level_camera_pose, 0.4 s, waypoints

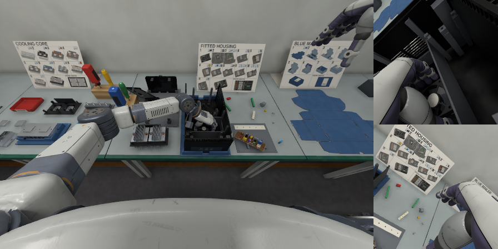R 391 164 364, 0 100 0, 0 0 100, 96, tips 15 -12 123, 21 106 124, 4 106 125, -13 107 122, -28 104 102. L 96 585 382, 0 100 0, -100 0 0, 72, tips 15 -3 125, 21 -90 126, 4 -90 126, -12 -90 122, -27 -91 108. Base. Head 0 54. Camera 615, 0 81 58, 100 0 0
R598541341500600500500500600096t500500500i500500500m500500500r500500500l500500500 L524646345500600500400500500072t500500500i500500500m500500500r500500500l500500500 B500500500 E500500

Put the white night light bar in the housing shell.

L524608345501600499400501500071t500499500
